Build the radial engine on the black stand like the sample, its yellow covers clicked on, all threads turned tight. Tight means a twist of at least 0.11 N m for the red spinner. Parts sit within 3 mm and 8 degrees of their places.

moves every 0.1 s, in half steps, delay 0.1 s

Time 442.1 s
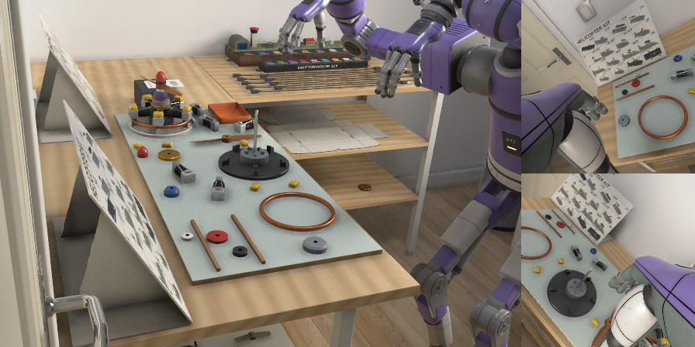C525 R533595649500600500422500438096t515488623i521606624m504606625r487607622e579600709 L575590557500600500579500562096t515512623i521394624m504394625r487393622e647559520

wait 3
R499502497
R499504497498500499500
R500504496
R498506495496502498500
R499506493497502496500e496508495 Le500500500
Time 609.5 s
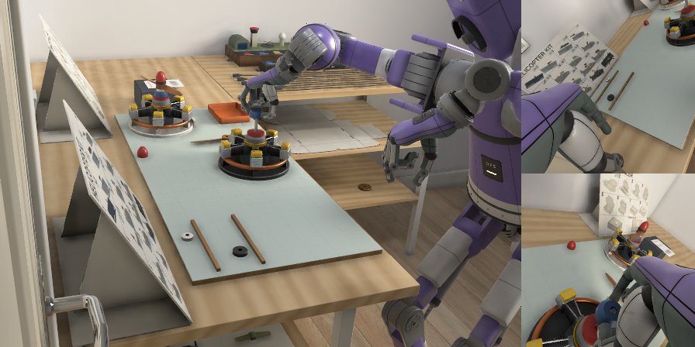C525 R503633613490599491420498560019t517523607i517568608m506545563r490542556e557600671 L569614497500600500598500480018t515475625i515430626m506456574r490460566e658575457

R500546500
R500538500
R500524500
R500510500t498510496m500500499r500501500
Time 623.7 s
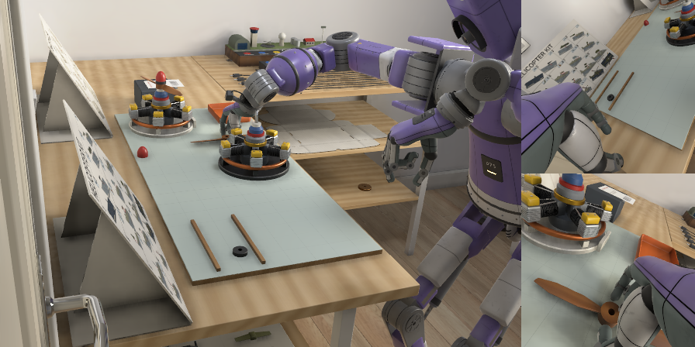C525 R483665651481598492465500594023t517520606i517573608m506543574r490541566e562602674 L569614497500600500598500480018t515475625i515430626m506456574r490460566e658575457

hold
hold
Rt500503500i500497500
R503502499t500505500i500495500
hold
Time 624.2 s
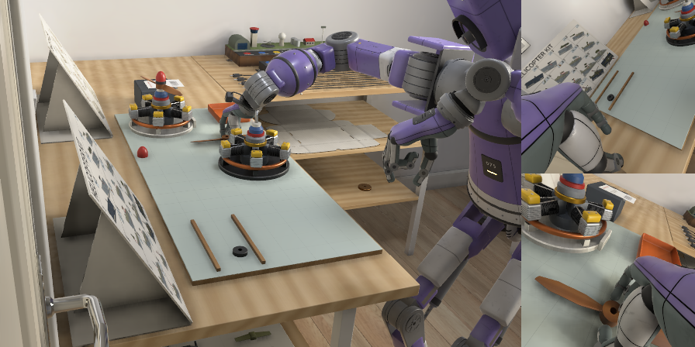C525 R483666651480598492464500593022t517521606i517572607m506543574r490541566e562602674 L569614497500600500598500480018t515475625i515430626m506456574r490460566e658575457

Ri500495500
Rt500502500i500495500
Rt500502500
Rt500503500i500500501
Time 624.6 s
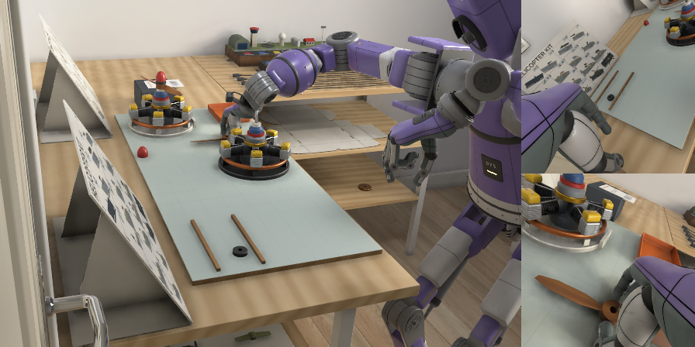C525 R484666651480598492464500593015t517525606i517566608m506543574r490541566e562602674 L569614497500600500598500480018t515475625i515430626m506456574r490460566e658575457

R500500500t500501500i500498500
R502486501t500505498i501494497m500500498r500500498
R502468501500494500500t501509497i502490495m500500497r500500497
R502442496500480500500t501510496i502489494m500500497e526508514
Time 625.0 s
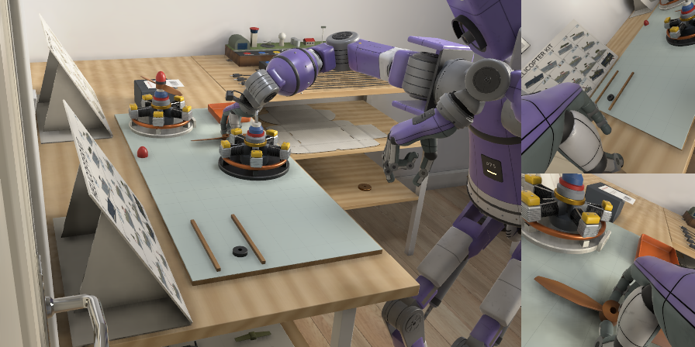C525 R484664651481598492464500593013t517526606i517565608m506543573r490541565e562602674 L569614497500600500598500480018t515475625i515430626m506456574r490460566e658575457

R504426493500466500500t501511496i502488495m500500497r500500497e537510520
R507418488500456500500t501508497i502491496m500500497r500500497e540512519
R510420482500450500500t500506498i501492497m500500497
R512426474499444502500t500504498i501493497m500500497r500500497
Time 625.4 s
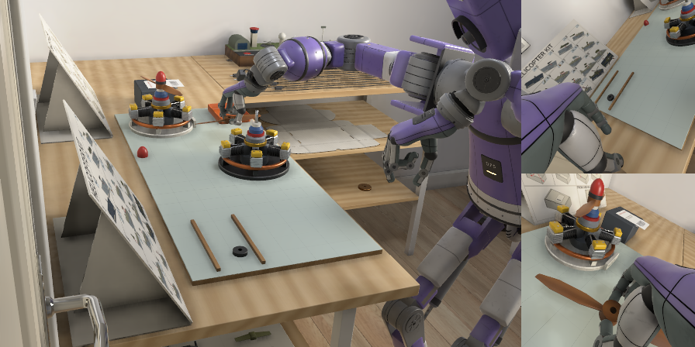C525 R485648649483598488441500581012t518527606i518565608m506543569r490541561e569604678 L569614497500600500598500480018t515475625i515430626m506456574r490460566e658575457

R515434469500442500500t500505498m500500497
R517442464500442500500m500500497r500501497
R520446459500442500500t500504498m500500497r500501497e516512504
R522454455499442502500t500505498
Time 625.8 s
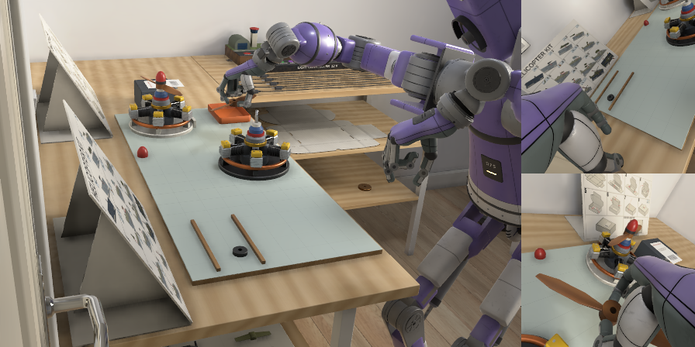C525 R488635642489598482413500550012t518527607i517565608m506543566r490541558e575605681 L569614497500600500598500480018t515475625i515430626m506456574r490460566e658575457

R523458449500440500500t500504498m500501498r499501498
R525464445500442500500
R527466442498442499500m500501499r500501499
R533472436498444499500t500505498i502492497m500501499e485502494
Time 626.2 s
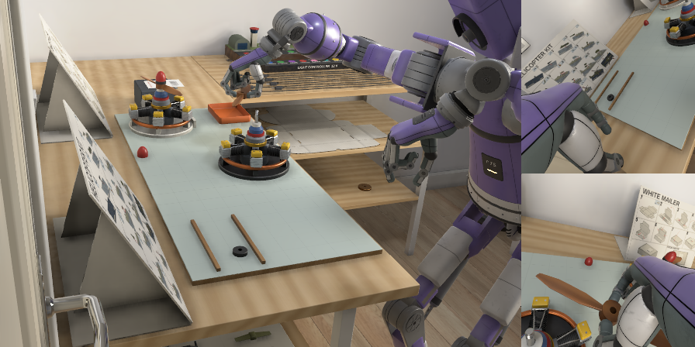C525 R494626631498598479400500509013t518527607i517565608m506544563r489542556e577606681 L569614497500600500598500480018t515475625i515430626m506456574r490460566e658574457

R534482434500448500500t500507497i502491496e481506492
R532496433500454500500t500508497i502490496
R529506438498462499500t500509496i501489495
R520518459498474499500t500508497i501490496
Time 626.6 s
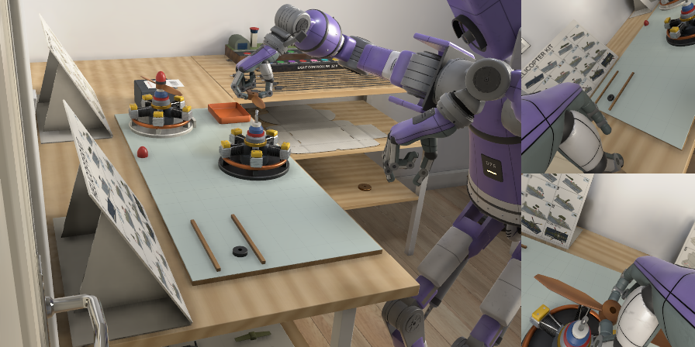C525 R501623617505598480404500473013t517527607i518565608m506545562r490543556e574606680 L569614497500600500598500480018t515475625i515430626m506456574r490460566e658575457

R510522482498488499500t500509496i502489495
R503516495t500505498i502492497
R500506500500498500500t500504498i501493497
hold
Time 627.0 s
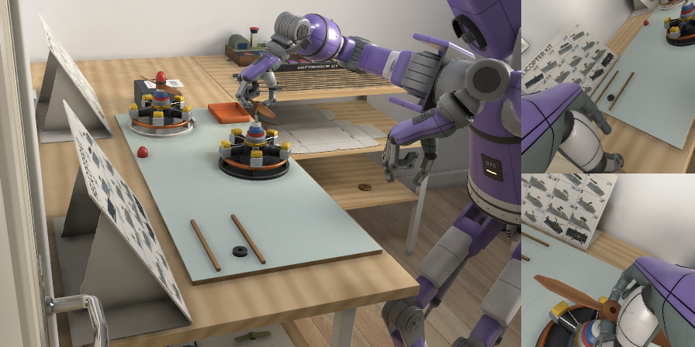C525 R503627613508598479407500464013t517527607i518565608m506545562r490543556e573606680 L569614498500600500598500480018t515475625i515430626m506456574r490460566e658575457

R500500500
hold
R500504500504504500500
R500508500510508503500
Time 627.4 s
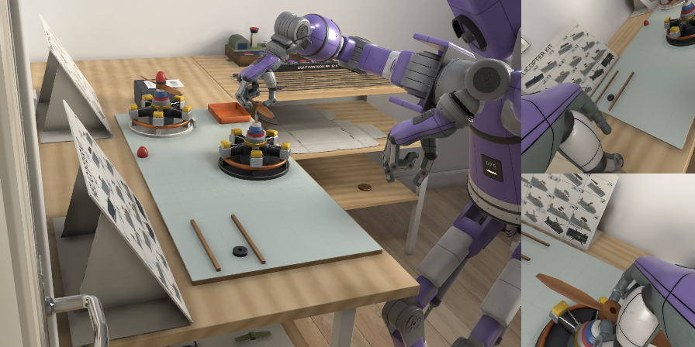C525 R503627613507598480407500464013t518527607i517565608m506545562r490543556e573606680 L569614497500600500598500480018t515475625i515430626m506456574r490460566e658575457

R500510500
R500510500
R499512502
R500510500
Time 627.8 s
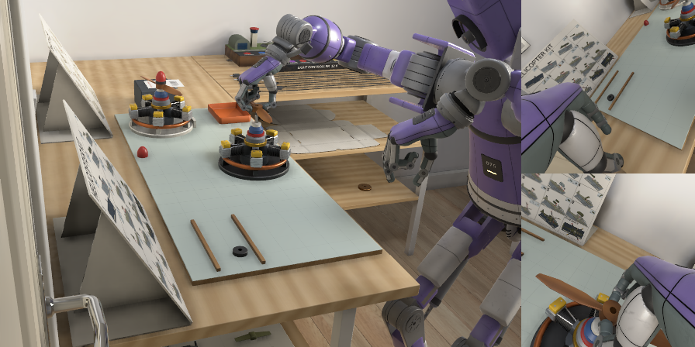C525 R503629613506598484406500467013t518527607i517565608m506545562r490543556e573606680 L569614497500600500598500480018t515475625i515430626m506456574r490460566e658575457

hold
R500502500
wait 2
R500508500
R500514500
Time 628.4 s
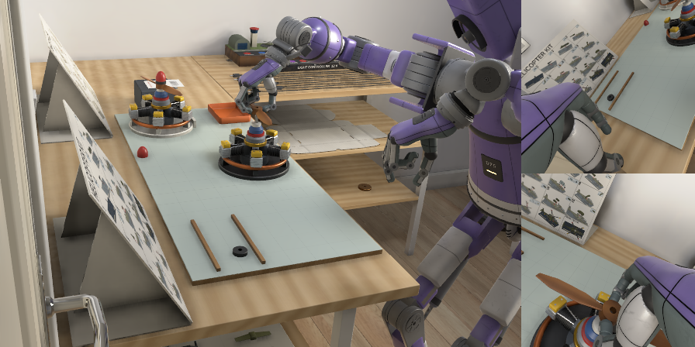C525 R503630613506598484406500467013t518527607i517565608m506545562r490543556e574606680 L569614497500600500598500480018t515475625i515430626m506456574r490460566e658575457

R500510500
hold
R500500500
hold
R500502500
R500510500
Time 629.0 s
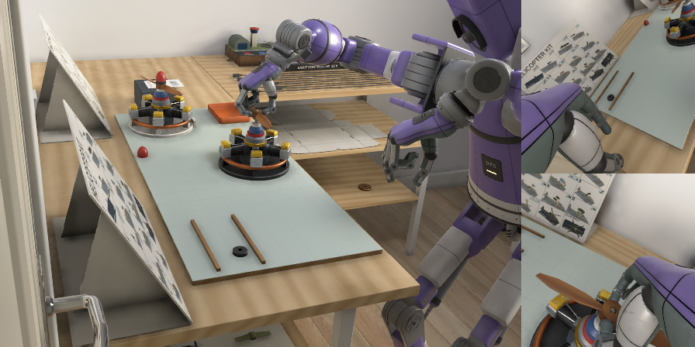C525 R503632613506598484406500467013t518527607i517565608m506545562r490543556e574606680 L569614497500600500598500480018t515475625i515430626m506456574r490460566e658575457

R500520500e501508498
R500524500
R500520500
hold
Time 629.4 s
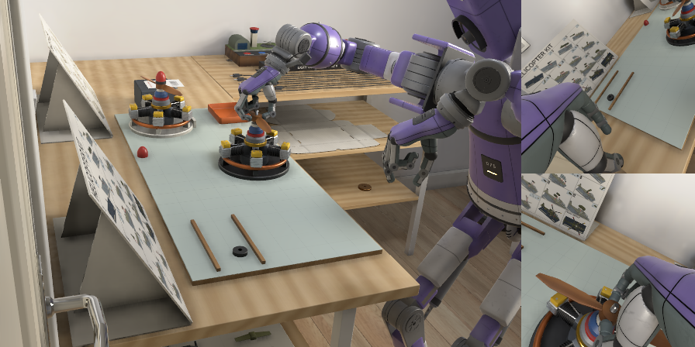C525 R503635613506598484406500467013t518527607i517565608m506545562r490543556e575607680 L569614497500600500598500480018t515475625i515430626m506456574r490460566e658575457

R500504500
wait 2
R500500500t499502499i500496499
Rt500500501i500499500
Rt500499500i500501500
R500496500t500498500i500502500
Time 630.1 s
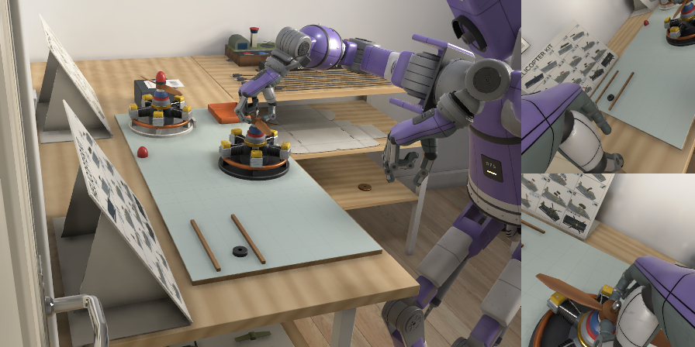C525 R503636613506598484406500467014t518527607i517566609m506545562r490543556e575607680 L569614497500600500598500480018t515475625i515430626m506456574r490460566e658575457

R500482500t500497500i500502500
R499462497t500497500i500503500
R499440490501496498500t499493500i499508499m500499504r500499504
R497428476501490498500t499495499i499507499m500498507r500497506
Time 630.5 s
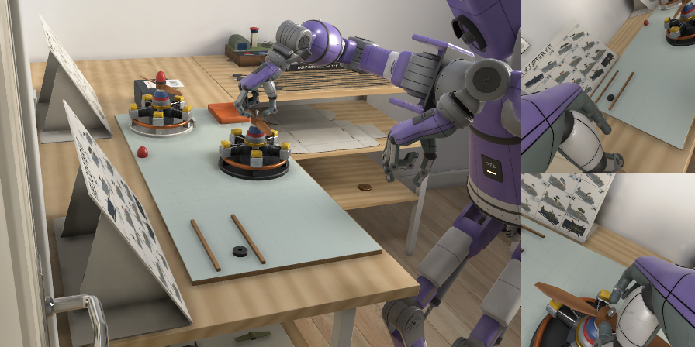C525 R503631613506598484406500467019t518523607i517569609m506545563r490543556e574606680 L569614497500600500598500480018t515475625i515430626m506456574r490460566e658575457

R497440443500482500500i499504499m500499508r500498508
R496464411500476500500m500500507
R496494391500470500500m500500505r500500504
R493518387498466499500
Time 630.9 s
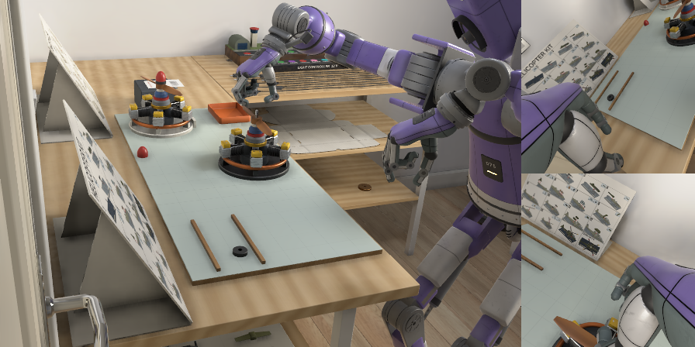C525 R502620599508599485411500454025t517519606i516574608m506544572r490540564e563601675 L569614497500600500598500480018t515475625i515430626m506456574r490460566e658575457

R493532387498462499500r500500502
R495538392498462499500m500500501
R496544395497460501500
R495548397497460501500
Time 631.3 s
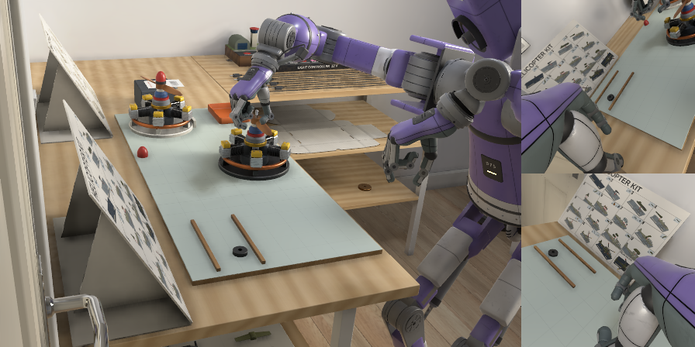C525 R501627575513598488427501431025t517519606i516574608m506543574r490540566e548596664 L569614497500600500598500480018t515475625i515430626m506456574r490460566e658575457

R494550399498460499500e443488428 Le500500500
R494550399498460499500e445488422
R493550400497458501500
R493554400498458499500
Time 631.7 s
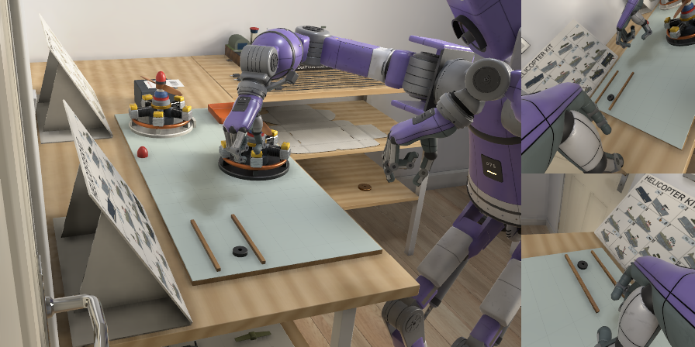C525 R500637554517598491451501413025t517519606i516574608m506543574r490540566e536594649 L569614497500600500598500480018t515475625i515430626m506456574r490460566e658575457

R494554399498460499500
R495554397498462499500
R496554395499466502500
R494554394499468502500
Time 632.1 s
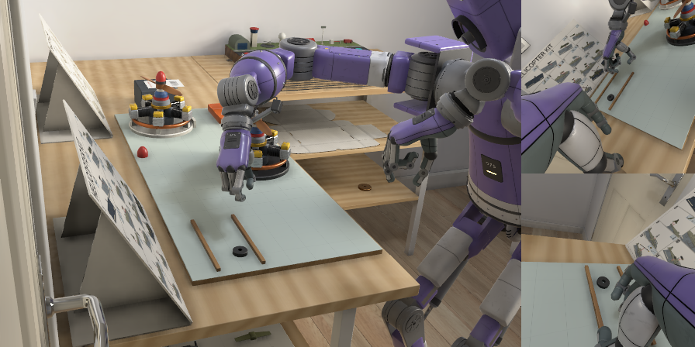C525 R499649532521598496479501402025t517519606i516574608m506543574r490540566e526597627 L569614497500600500598500480018t515475625i515430626m506456574r490460566e658575457

R494548399500472500500e494528374
R494542406500476500500e505524378
R495526429499486502500
R498514458499492502500
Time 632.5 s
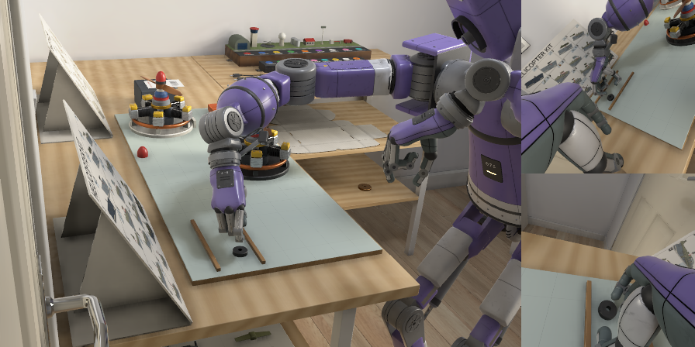C525 R498659511521598500498501400025t517519606i516574608m506543574r490540566e525604600 L569614497500600500598500480018t515475625i515430626m506456574r490460566e658575457

R499504481
hold
hold
hold
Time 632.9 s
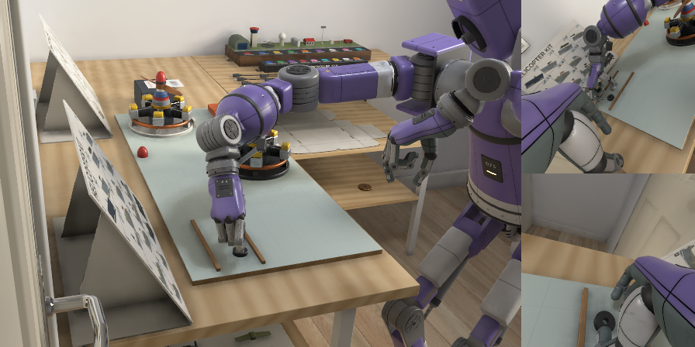C525 R498660508521598501501500400025t517519606i516574608m506543574r490540566e526605592 L569614497500600500598500480018t515475625i515430626m506456574r490460566e658575457

hold
R497514501
R497528501498500499500
R500532500
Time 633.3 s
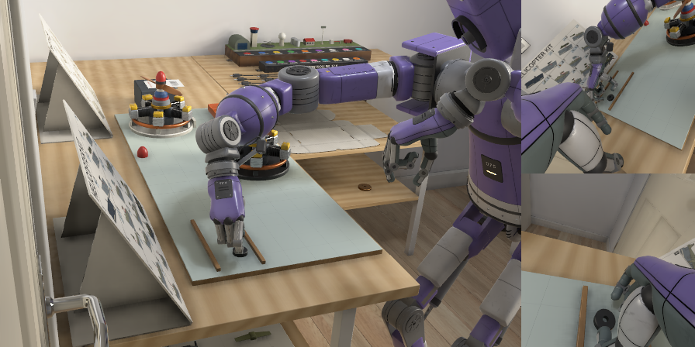C525 R497661508521598500501500400025t517519606i516574608m506543574r490540566e526606592 L569614497500600500598500480018t515475625i515430626m506456574r490460566e658575457

R500528500
R500516500
hold
Rt501500500
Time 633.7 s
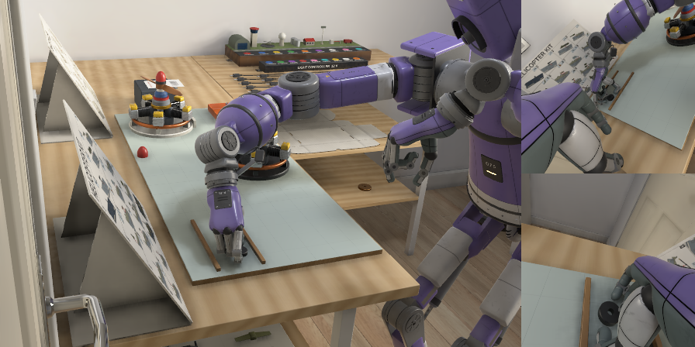C525 R497666508521598500500500400025t517519606i516574607m506543574r490540566e526609591 L569614497500600500598500480018t515475625i515430626m506456574r490460566e658575457

hold
Rt500502500i500497500
R501504498t500504500i501495500
hold
Ri501495500
R501504498t500504500i500495500
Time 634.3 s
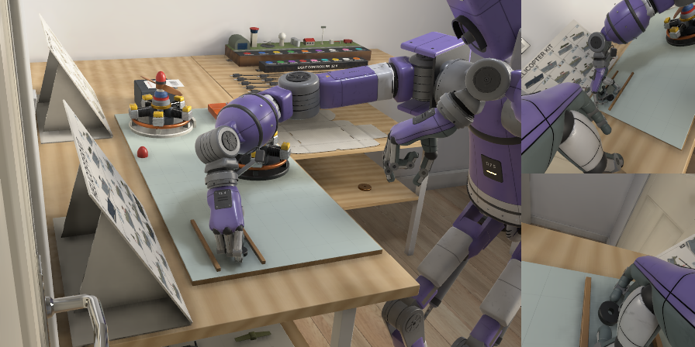C525 R497666508521598500500500400022t517520606i517570607m506543574r490540566e526609591 L569614498500600500598500480018t515475625i515430626m506456574r490460566e658575457

Ri500495500
Rt499499500i500495500
Ri500495500
R501502498i500495500
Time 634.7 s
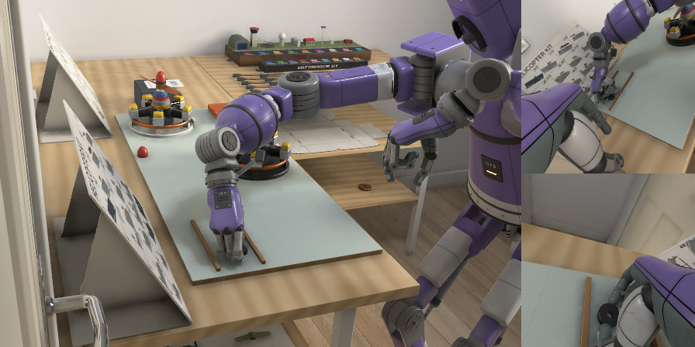C525 R497666508521598500500500400018t517521606i518564608m506543574r490540566e526609591 L569614498500600500598500480018t515475625i515430626m506456574r490460566e658575457

R500490500t500502500i500499499
R501474507t501507499i501497498m500500498r500500498
R502458533500502500500t501511498i501494496m500500497r500500497
R503454565500506500500t500507499i501494498m500500497e485466583
